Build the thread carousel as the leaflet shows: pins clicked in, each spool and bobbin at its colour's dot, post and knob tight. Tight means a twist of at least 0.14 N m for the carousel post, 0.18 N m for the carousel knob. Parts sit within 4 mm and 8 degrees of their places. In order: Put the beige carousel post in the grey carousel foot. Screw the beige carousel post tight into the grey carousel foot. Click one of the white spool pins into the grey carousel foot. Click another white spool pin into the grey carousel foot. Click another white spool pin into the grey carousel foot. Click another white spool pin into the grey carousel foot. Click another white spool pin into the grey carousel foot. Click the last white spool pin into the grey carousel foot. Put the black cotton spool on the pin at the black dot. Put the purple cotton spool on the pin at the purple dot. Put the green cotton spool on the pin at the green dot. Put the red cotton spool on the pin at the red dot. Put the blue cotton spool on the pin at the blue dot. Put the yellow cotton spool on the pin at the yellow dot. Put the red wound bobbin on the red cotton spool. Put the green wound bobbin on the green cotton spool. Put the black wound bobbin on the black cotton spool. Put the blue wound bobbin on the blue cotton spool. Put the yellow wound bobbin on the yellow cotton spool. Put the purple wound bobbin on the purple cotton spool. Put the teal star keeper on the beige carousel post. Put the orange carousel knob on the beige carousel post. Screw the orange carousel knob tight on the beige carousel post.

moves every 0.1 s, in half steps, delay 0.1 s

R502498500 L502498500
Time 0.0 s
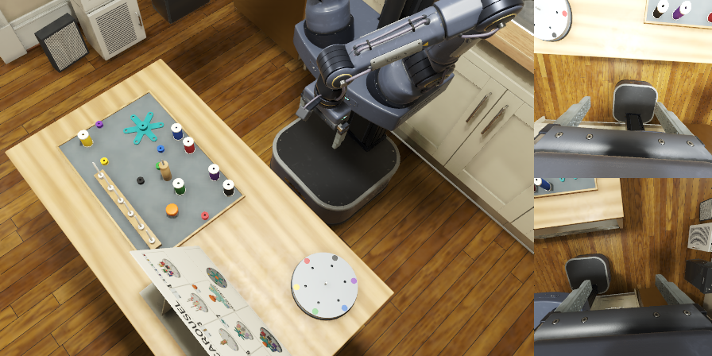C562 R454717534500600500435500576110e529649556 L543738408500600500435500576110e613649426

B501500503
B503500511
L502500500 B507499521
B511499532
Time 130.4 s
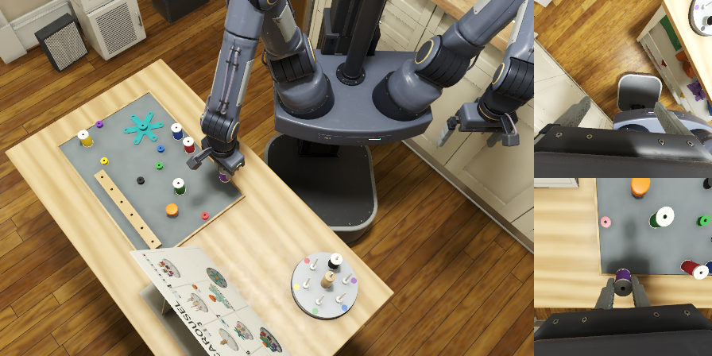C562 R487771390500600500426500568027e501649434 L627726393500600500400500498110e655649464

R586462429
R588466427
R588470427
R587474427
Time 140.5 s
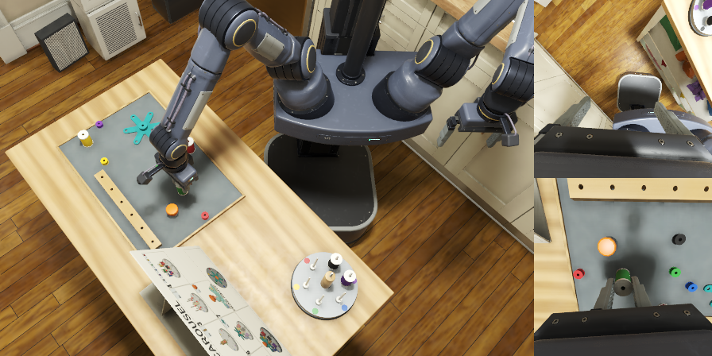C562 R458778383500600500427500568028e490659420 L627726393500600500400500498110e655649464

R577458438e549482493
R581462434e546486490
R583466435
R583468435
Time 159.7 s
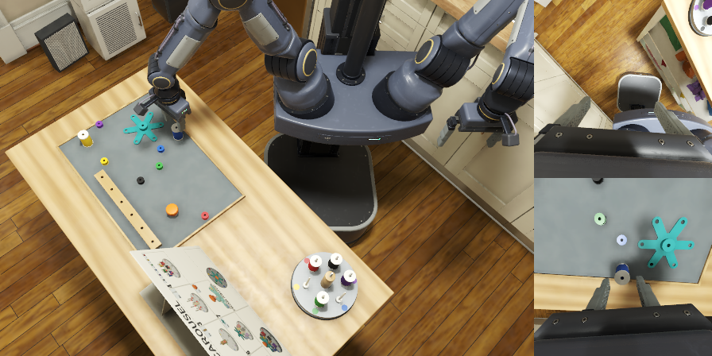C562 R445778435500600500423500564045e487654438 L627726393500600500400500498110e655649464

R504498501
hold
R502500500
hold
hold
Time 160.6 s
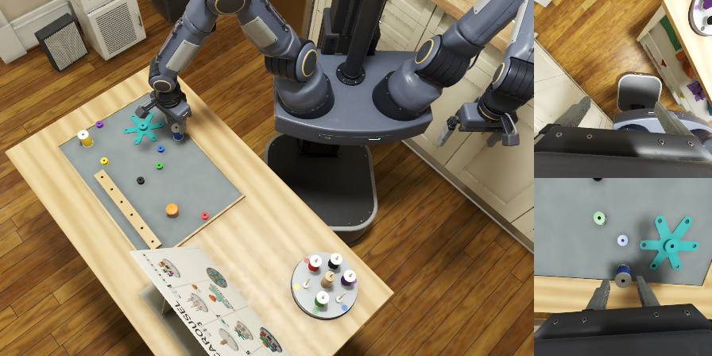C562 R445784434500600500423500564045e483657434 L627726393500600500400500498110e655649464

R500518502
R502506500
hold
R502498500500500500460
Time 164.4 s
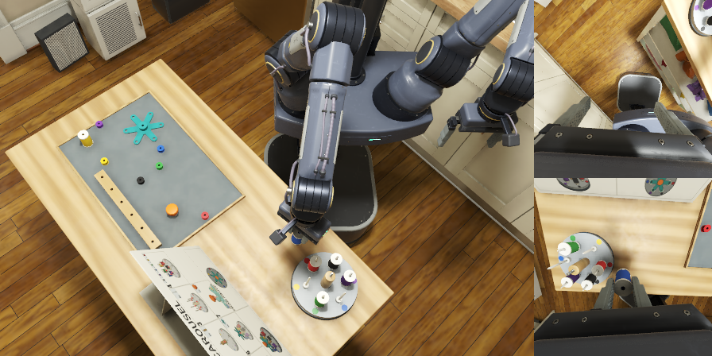C562 R534755339500600500423500564029e542661407 L627726393500600500400500498110e655649464

R576486417
R576490417
R575496419
R564508432
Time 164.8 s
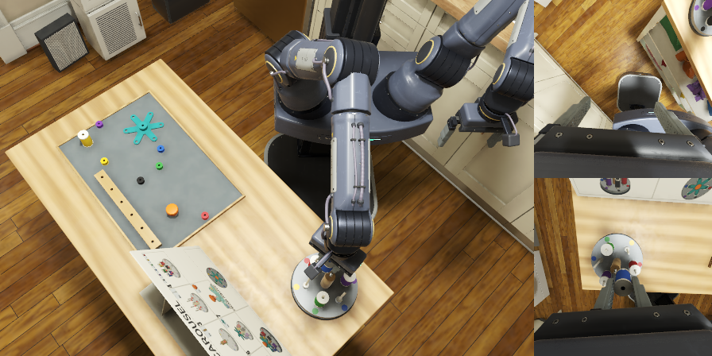C562 R553752319500600500423499564029e549674395 L627726393500600500400500498110e655649464

R545518452
R521514477
hold
hold
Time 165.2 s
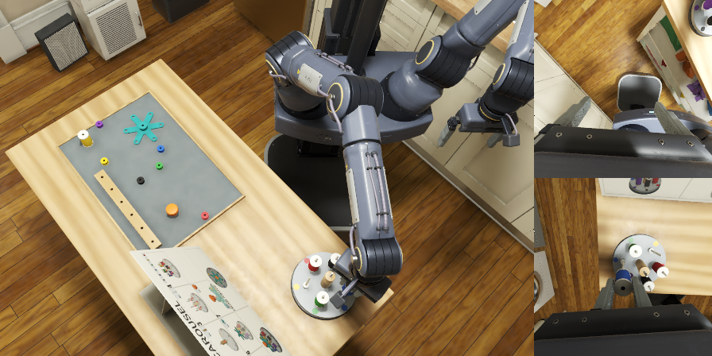C562 R559755313500600500423500564029e551682390 L627726393500600500400500498110e655649464

hold
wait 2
R498498502
R496498501
hold
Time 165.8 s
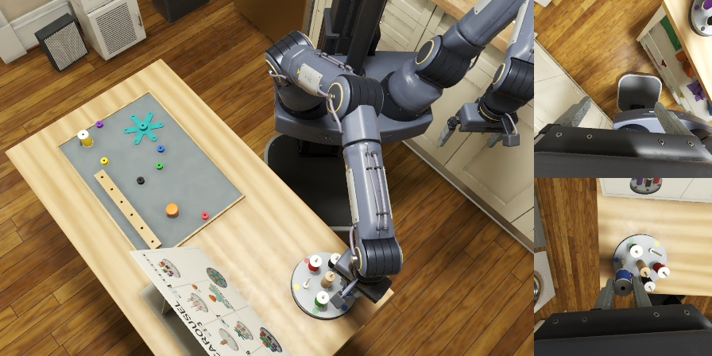C562 R558755313500600500423500564029e551682390 L627726393500600500400500498110e655649464

hold
hold
R499516504
R499530504
R499530504
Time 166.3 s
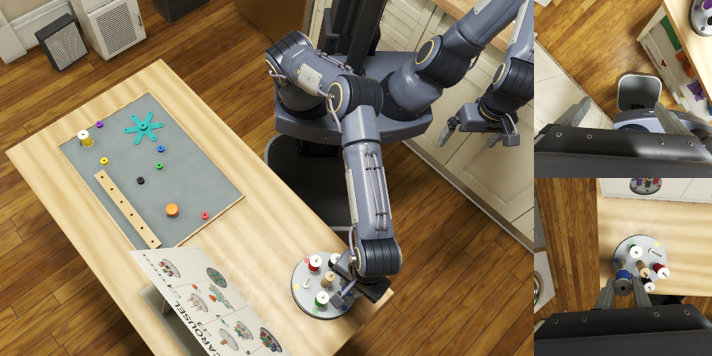C562 R559757313500600500423500564029e551683389 L627726393500600500400500498110e655649464

R498520502
R498524502
R498534502
R498544502
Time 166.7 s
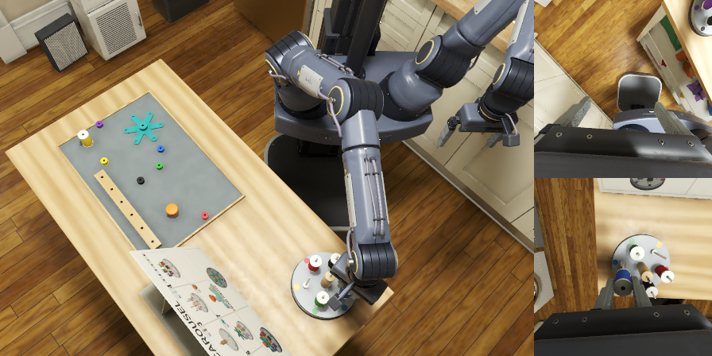C562 R558764313500600500423500564029e551684389 L627726393500600500400500498110e655649464

R498548502e511524491
R500550502
R500548502
R500542502
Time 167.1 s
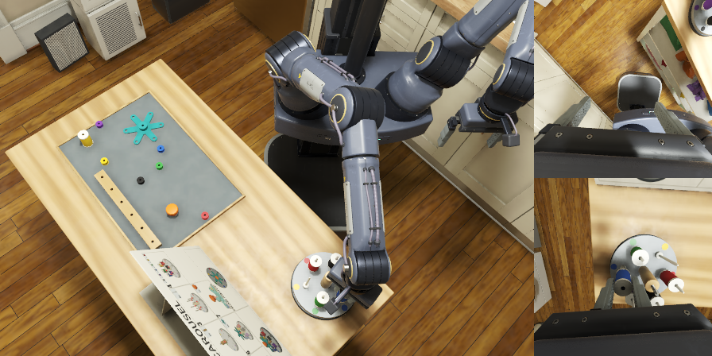C562 R559774313500600500423500564029e553689387 L627726393500600500400500498110e655649464

R497534504500500500514
R500518502500500500508
hold
hold
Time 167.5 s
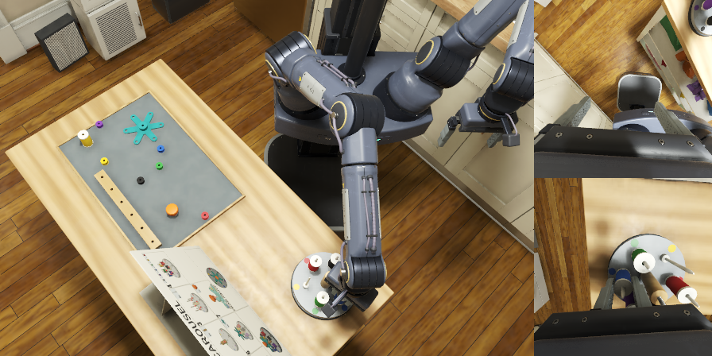C562 R558780313500600500423500564042e553691386 L627726393500600500400500498110e655649464

hold
hold
hold
hold
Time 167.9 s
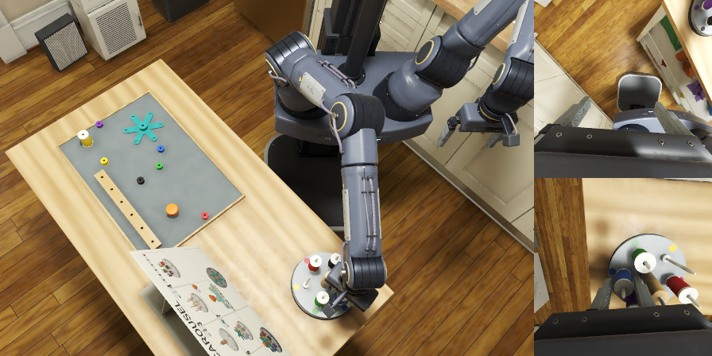C562 R559780313500600500423500564037e553691386 L627726393500600500400500498110e655649464

R498464502
R498428502
R500404502
R493408505
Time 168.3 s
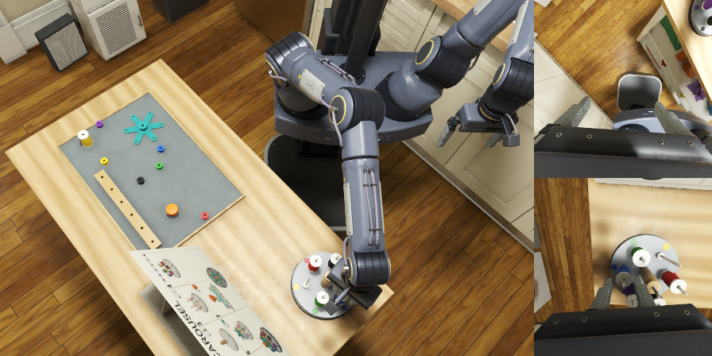C562 R558765313500600500423500564037e552686388 L627726393500600500400500498110e655649464

R471428518
R445454535
R422478552
R405488562500498500508
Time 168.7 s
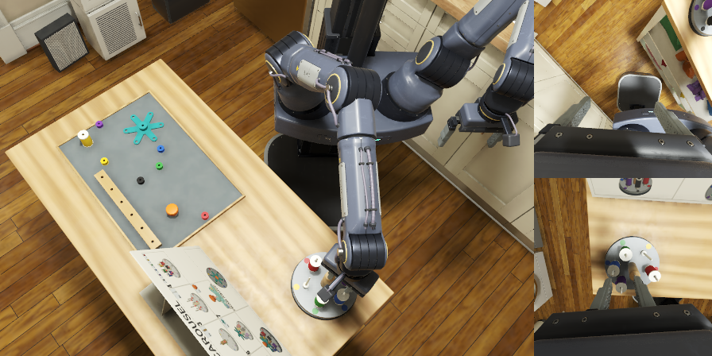C562 R546757321500600500423500564037e547675394 L627726393500600500400500498110e655649464

R400496565e463446537
R401500563
R403502564
R400504565
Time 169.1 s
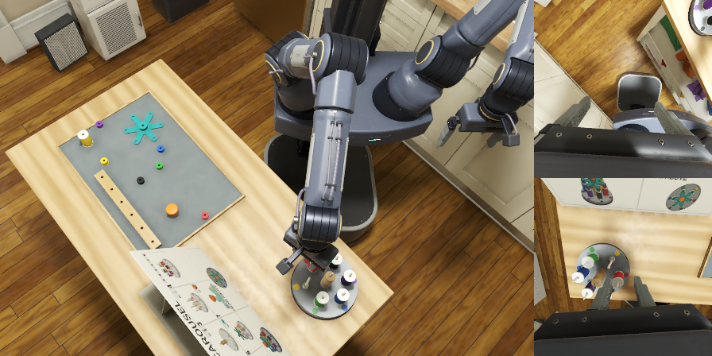C562 R528757332500600500423500563045e538664402 L627726393500600500400500498110e655649464

R400506565
R398506565
R398506565
R403508564
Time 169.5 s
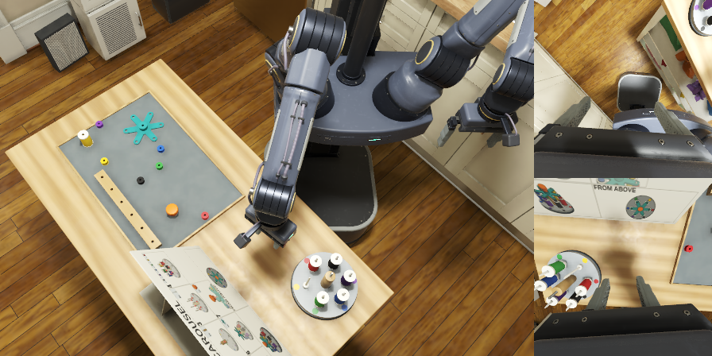C562 R507758345500600500423500563045e527658409 L627726393500600500400500498110e655649464

R400508565
R400508565e455488520
R402510566
R400510565
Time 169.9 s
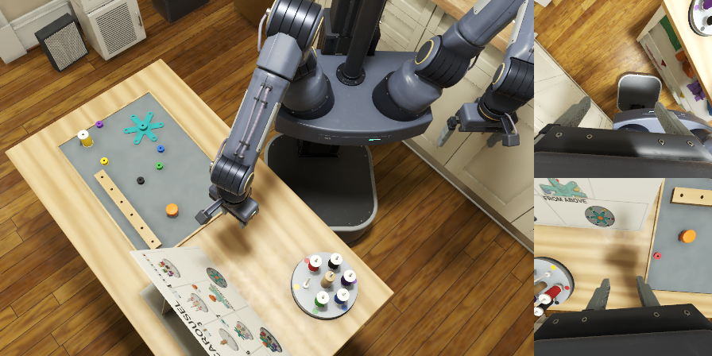C562 R486761359500600500423500563045e516655414 L627726393500600500400500498110e655649464

R401510563
R403510562500498500500
R405512564
R405512564
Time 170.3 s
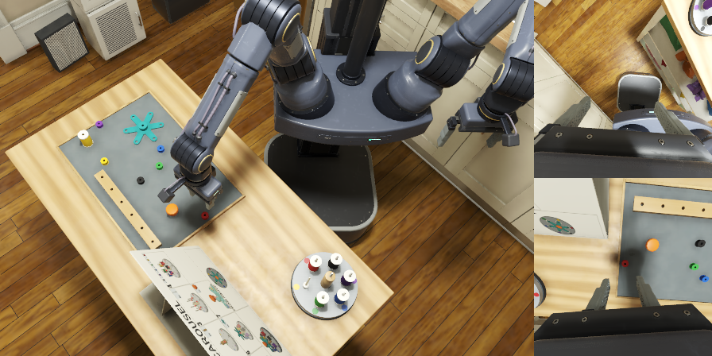C562 R465763372500600500422501563045e505655417 L627726393500600500400500498110e655649464

R403510564
R401510563
R403512564
R405514564
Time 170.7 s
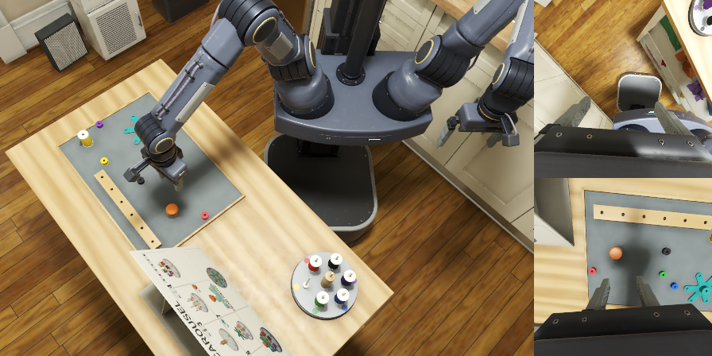C562 R441766386500600500422500563045e495658419 L627726393500600500400500498110e655649464

R405512562
R405512562e451532491
R403512564
R400514565
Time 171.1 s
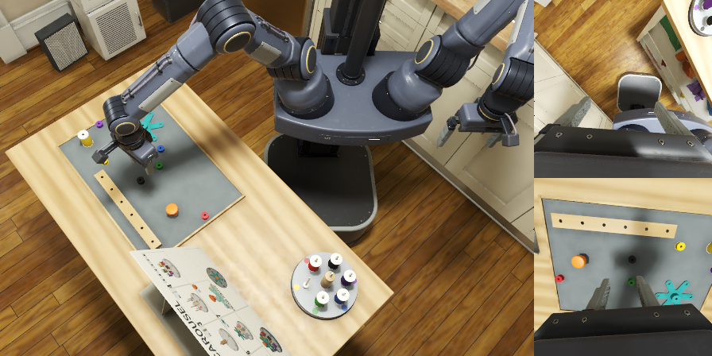C562 R424769398501600500422500562045e484664417 L627726393500600500400500498110e655649464

R402514566
R405514564
R405514562500498502500
R403516564
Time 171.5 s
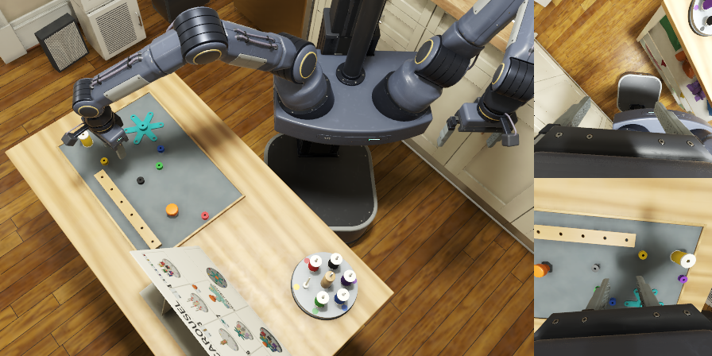C562 R403772411500600500422500562045e470675419 L627726393500600500400500498110e655649464

R405518564
R405518564
R420518554
R438516544
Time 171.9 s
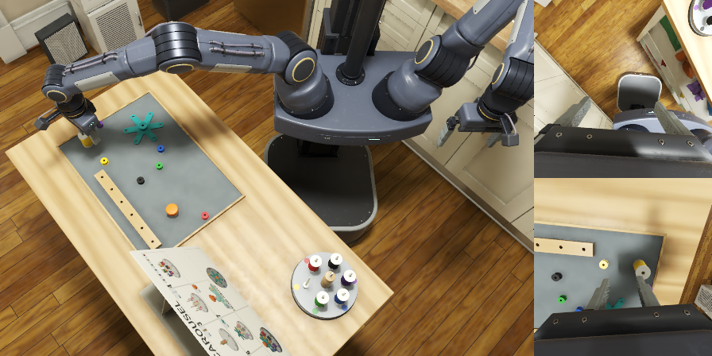C562 R381777424500600500421500562045e456689424 L627726393500600500400500498110e655649464

R464510525
hold
hold
hold
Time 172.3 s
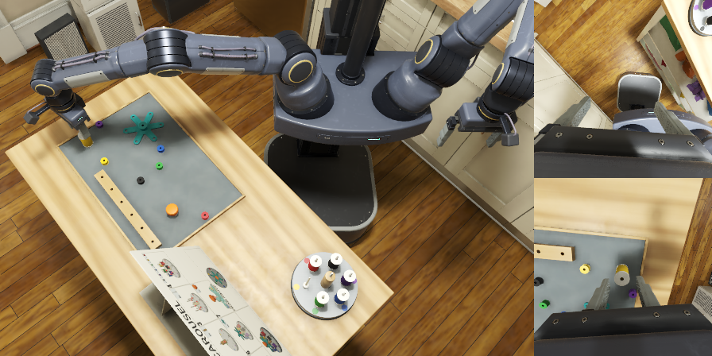C562 R378778426500600500421500562045e453694427 L627726393500600500400500498110e655649464

hold
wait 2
R504496501
hold
hold
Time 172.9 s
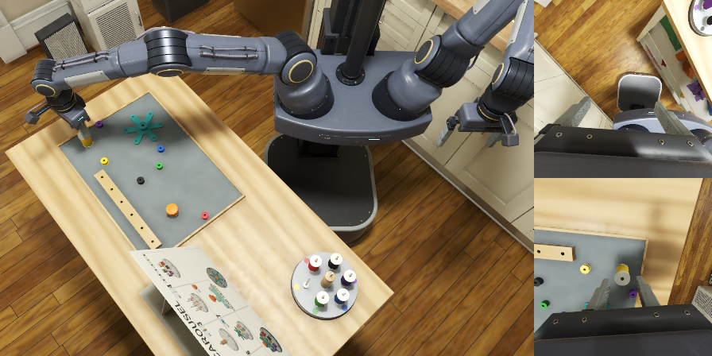C562 R379778426500600500421500562045e453694426 L627726393500600500400500498110e655649464

hold
R502518502
R502538502
R502544502
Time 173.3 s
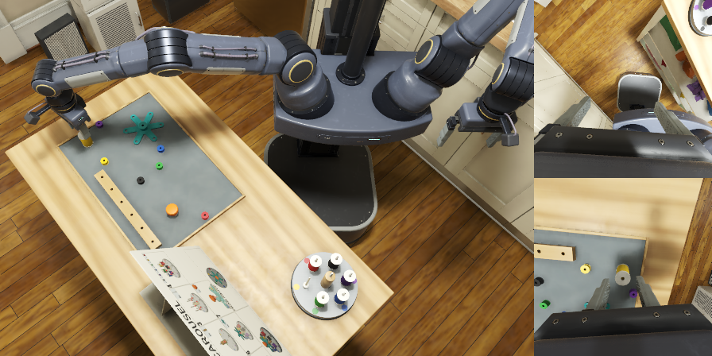C562 R379782426500600500421500562045e452696426 L627726393500600500400500498110e655649464

R502532500
R502518500
hold
hold
